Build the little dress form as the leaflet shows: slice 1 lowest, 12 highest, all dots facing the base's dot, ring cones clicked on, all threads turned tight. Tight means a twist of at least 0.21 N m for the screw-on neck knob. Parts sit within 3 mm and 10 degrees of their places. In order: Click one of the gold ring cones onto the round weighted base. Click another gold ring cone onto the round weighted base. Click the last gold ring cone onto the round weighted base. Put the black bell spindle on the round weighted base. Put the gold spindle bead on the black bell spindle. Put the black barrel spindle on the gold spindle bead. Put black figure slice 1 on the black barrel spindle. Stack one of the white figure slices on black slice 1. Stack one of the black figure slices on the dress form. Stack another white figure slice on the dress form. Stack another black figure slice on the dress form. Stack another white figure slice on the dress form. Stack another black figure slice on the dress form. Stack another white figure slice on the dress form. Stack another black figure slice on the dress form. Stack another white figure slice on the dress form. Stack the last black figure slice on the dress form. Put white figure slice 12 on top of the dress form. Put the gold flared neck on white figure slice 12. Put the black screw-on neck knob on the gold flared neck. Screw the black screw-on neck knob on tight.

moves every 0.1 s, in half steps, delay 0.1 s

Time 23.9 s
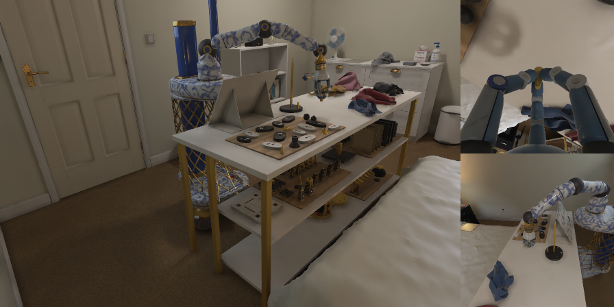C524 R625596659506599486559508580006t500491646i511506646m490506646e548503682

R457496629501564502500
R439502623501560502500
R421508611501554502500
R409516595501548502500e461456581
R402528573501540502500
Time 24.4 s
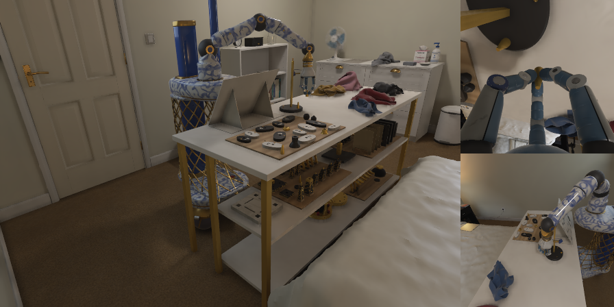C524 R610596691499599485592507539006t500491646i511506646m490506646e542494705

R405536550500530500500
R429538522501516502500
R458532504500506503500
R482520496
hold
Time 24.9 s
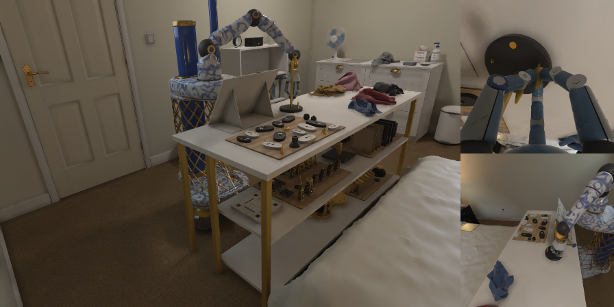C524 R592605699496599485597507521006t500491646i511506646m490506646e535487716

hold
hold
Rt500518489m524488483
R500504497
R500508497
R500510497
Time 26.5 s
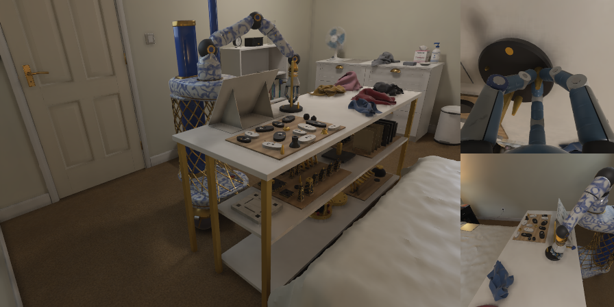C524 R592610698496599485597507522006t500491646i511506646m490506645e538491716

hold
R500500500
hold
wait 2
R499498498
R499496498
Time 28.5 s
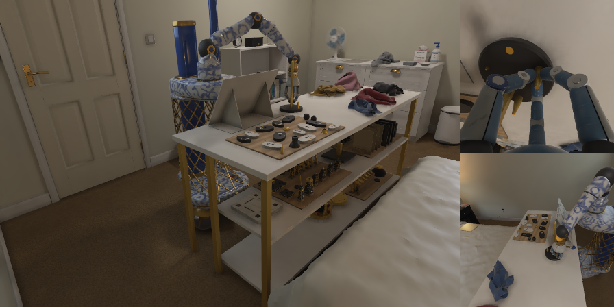C524 R592610698496599485597507522009t500489646i512506646m489506646e538491716

Rt500498499i502501499m498501499
Rt500493500i505503500m495503500
Rt500493501i506504501
Ri503502501
hold
hold
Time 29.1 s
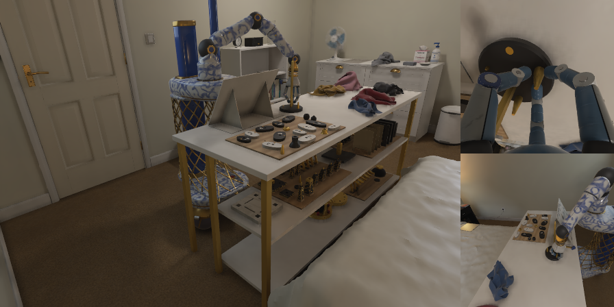C524 R592610698496599485597508522023t500481647i518510646m483509646e538491716

hold
R504476502
R512452506502502499500
R534428502
R558414494500504497500
R575404477501508494500
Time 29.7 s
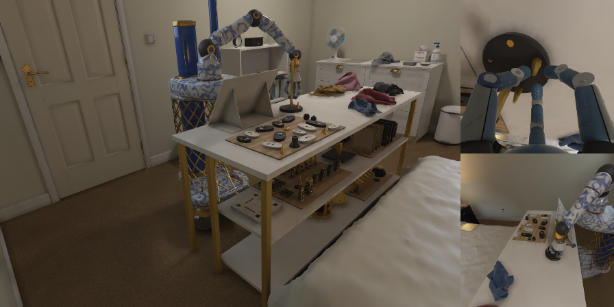C524 R595602699496599486598507521023t500480647i517510646m483509646e536488715

R580404460502512493500
R577410436503514490500
R570420416504516489500
R550434393503520488500e513498443
R531450377504522485500
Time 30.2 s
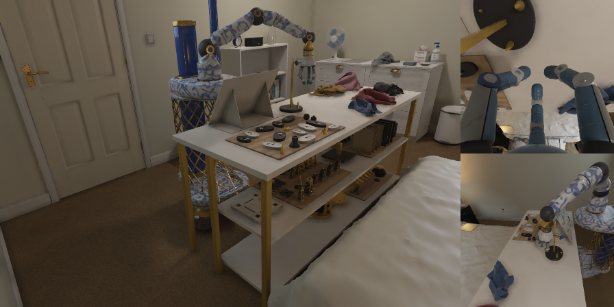C524 R615578687501599488599500511023t500480647i517510646m483509646e539486704

R507470368502524483500
R486484364501524482500
R468496367500524483500
R455504369500524483500
R447510372500524483500
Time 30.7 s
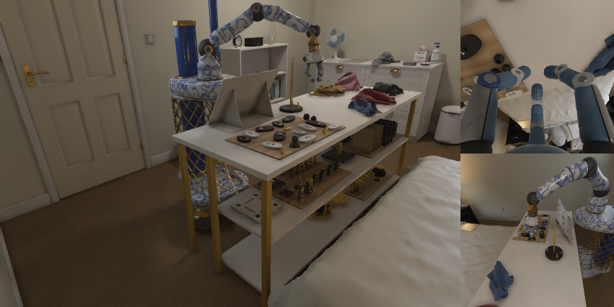C524 R616571653513599489598486490023t500480647i517510646m483509646e538480689

R441514374498524484500e479474451
R438518377498524484500e480482450
R439522378498524484500
R438524379496522485500
R438522379495522486500
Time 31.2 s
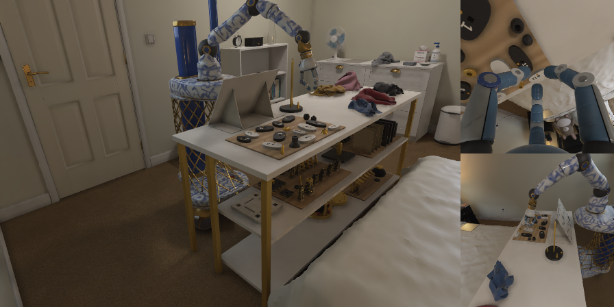C524 R602576620524596484591472469023t500480647i517510646m483509646e532474674

R438522379495522486500
R438526379496522485500
R438526379495520486500
R438526379495520486500
R438524379493518488500
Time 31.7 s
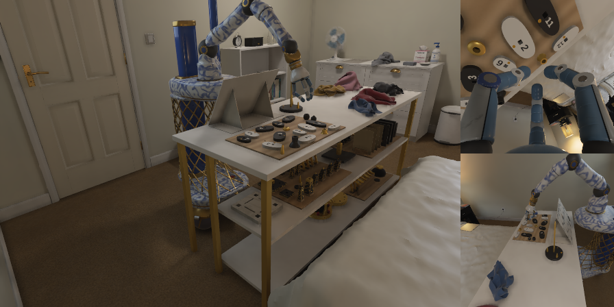C524 R586582589532592476579460454023t500480647i517510646m483509646e526475654

R438526379493518488500e465528419
R438526379493518488500
R439528381494516489500
R439528381494514489500
R436528381494514489500
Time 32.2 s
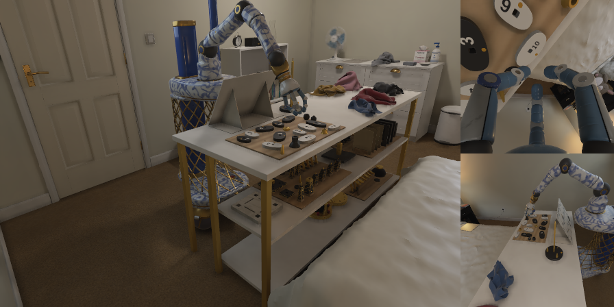C524 R570589557536587466566450444023t500480647i517510646m483509646e516483633

R433530383494514492500
R431532387494514492500
R432534398494512492500
R431534414495508494500
R447532445495504496500
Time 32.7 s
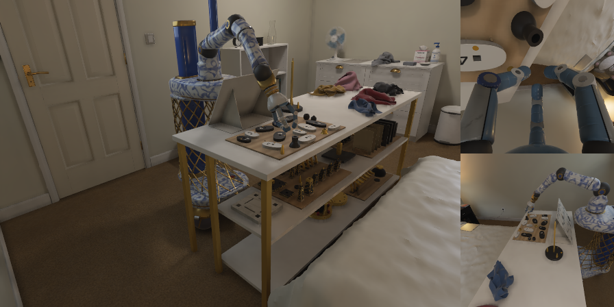C524 R553597527537583458556444439023t500480647i517510646m483509646e505499616

R465528473
R485516494
R497506500500500500500
hold
hold
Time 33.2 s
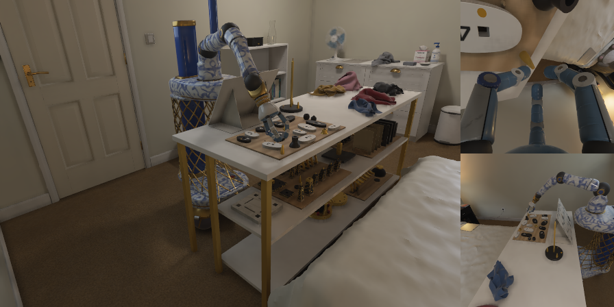C524 R545603520538581456554442439023t500480647i517510646m483509646e499506611

R500500500t500508500i506503500m494504500
Rt500517493
Rt500522487i505503500
Rt500521485
Rt500519483
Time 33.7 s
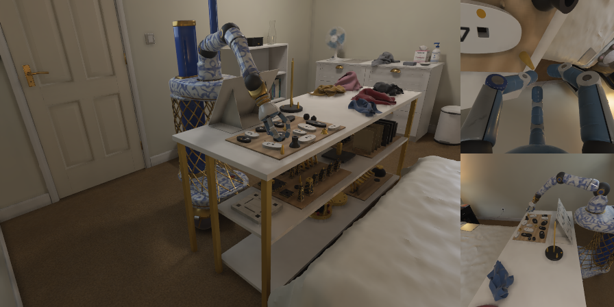C524 R545603520538581456554442439021t500496641i522512646m478513646e499506611

Rt500516484
Rt500514485
Rt500512483
Rt500510488
Rt500505491
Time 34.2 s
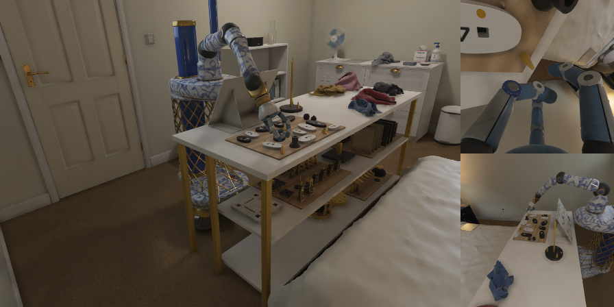C524 R545603520538581456554442439034t500522616i523513646m477513646e499506611

Rt500502495
hold
R500502500t500500496
R499514498t500500496
R499528498t500500496e505524496
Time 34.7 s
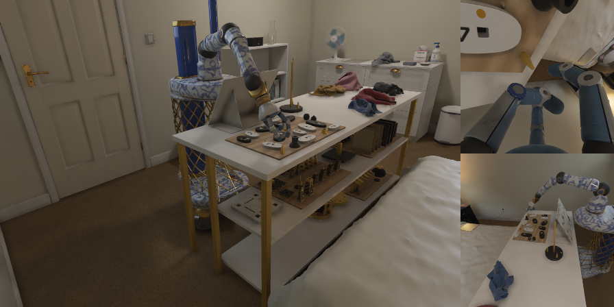C524 R545603520538581456554442439037t500527606i523513646m477513646e499506611

R500542497t500500496
R500548500
R500546500
R499538498t500501500
R500522500t500501501
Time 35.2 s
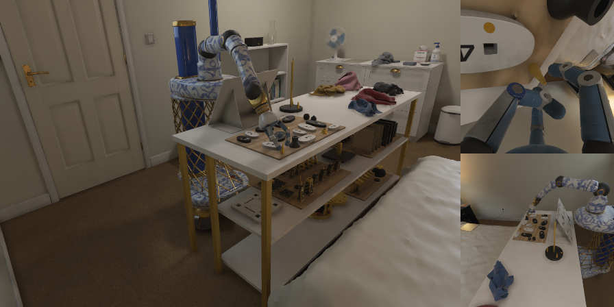C524 R545614520538582456554442439038t500527600i523513646m477513646e499514609

hold
Rt500501502
hold
Rt500500501i494497501m506497501
hold
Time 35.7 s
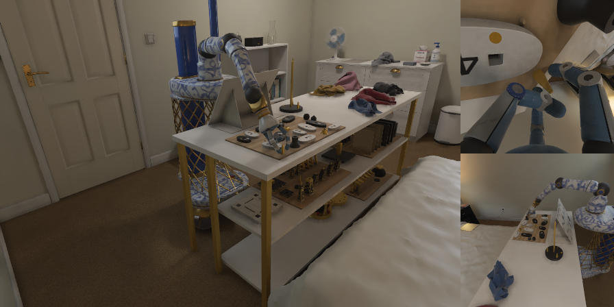C524 R545616520538582456554442439038t500529602i523513646m477513646e499517609

Ri494497501m506497501
Ri494497501m506496501
Ri494496500m506496500
Ri493496499m507496499
Ri494496498m506496498
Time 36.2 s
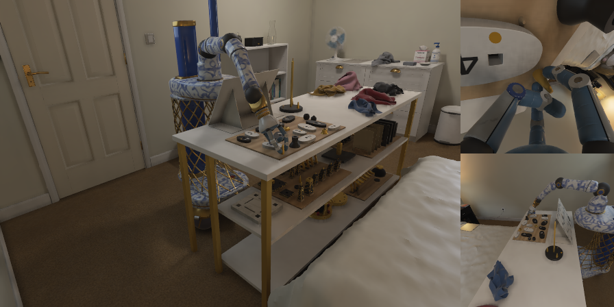C524 R545616520538581456554442439025t500528602i514508648m486508648e499517609

Ri491495498m509495498
hold
Ri490497497m510496497
Ri487497494m513496494
Ri485497493m515497493
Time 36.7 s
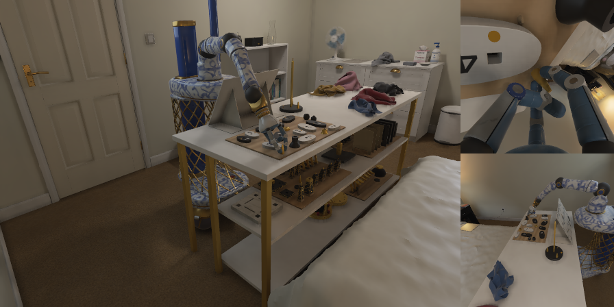C524 R545616520538581456554442439022t500528602i513506649m487506649e499516609

Ri484499493m515498493
hold
Re486500495
Re473500490
R499502498e467502489
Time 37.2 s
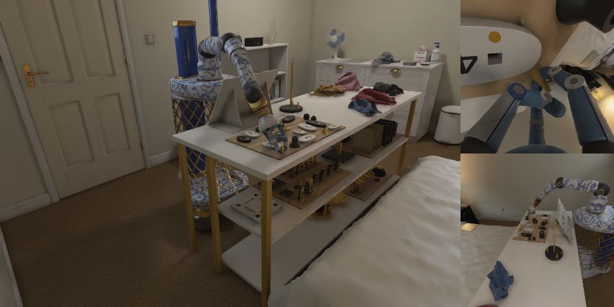C524 R545616520538581456554442439021t500528602i512506648m487506649e498516608

Re472506489
Re472504493
R497502500e472504493
Re476508491
R499500498500500500500e475506493
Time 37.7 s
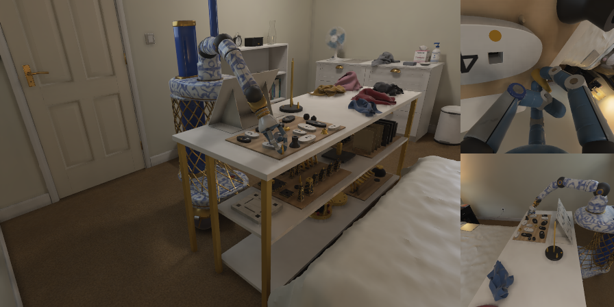C524 R545616520538581456554442439022t500528602i512506648m487506649e491517606

R499500498e478510491
Re475510493
R497500500500502500500e477510492
R497492500e475500496
R500472500
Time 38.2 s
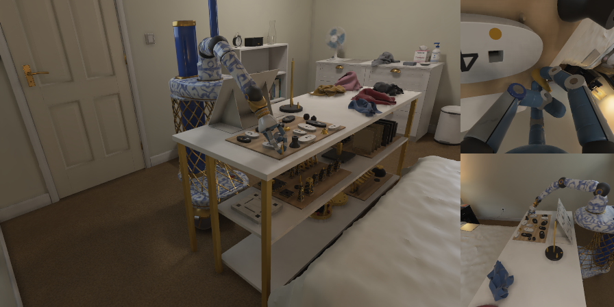C524 R545616520538581456553442439021t500528602i512506648m487506649e485519604

R503444508
R511416524
R519400546
R528400571
R534404592
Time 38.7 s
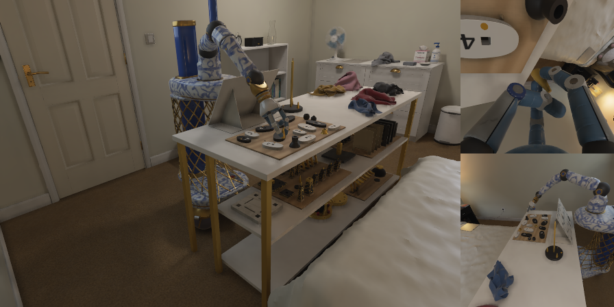C524 R547598526538581455553441439022t500528602i512506648m487506649e483503606

R536412605501502502500
R535418611501504502500
R536426615503506500500
R537430617503506500500
R537434620501506502500
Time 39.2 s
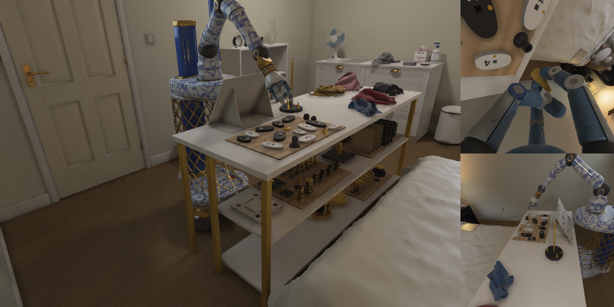C524 R555576553537581454550441437022t500528602i512506648m487506649e493473626

R536436623501506502500
R535438624501506502500
R532440623501508502500
R532442623501508502500
R530446625503508500500
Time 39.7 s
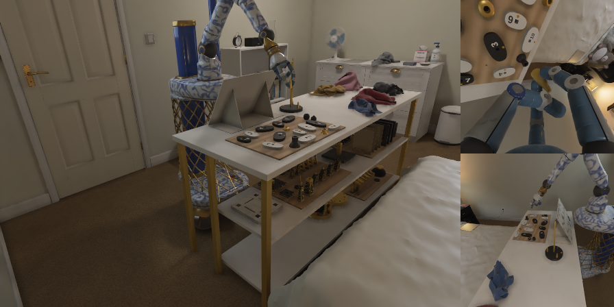C524 R564560584534581452547441434021t500528602i512506648m487506649e503455657

R528448629501508502500e488472611
R527448630501508502500e478476604
R522450630500510500500e468480594
R517454634500510500500e460482580
R513458635500510500500
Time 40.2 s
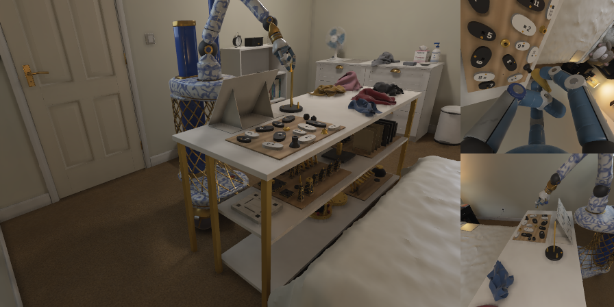C524 R570547617531581450541441431022t500528602i512506648m487506649e498448685

R510464637501510502500
R505472638501512502500
R499482640500512500500
R495498641502512499500
R491518639503512500500
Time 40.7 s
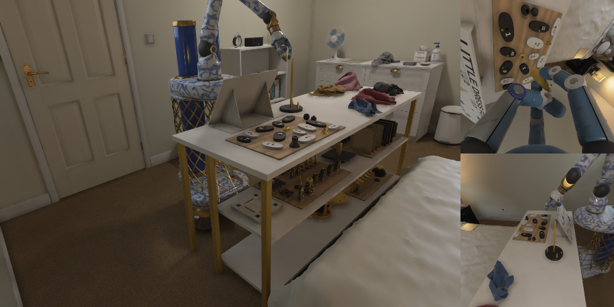C524 R571540653527581448534441427021t500528602i512506648m487506649e487444695

R491544632501512502500
R491570619501510502500
R497594600503510500500
R503614578503510500500e559558603
R509628553503508500500e568574602
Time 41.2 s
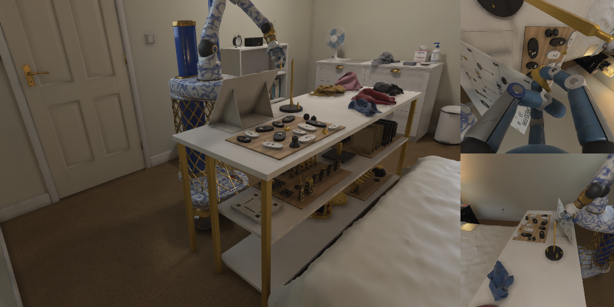C524 R569556682522581446527441424022t500528602i512506648m487506649e493450711

R514634532503506500500
R516638511503506500500
R517634500503504500500
R517624490
R515606484503502498500
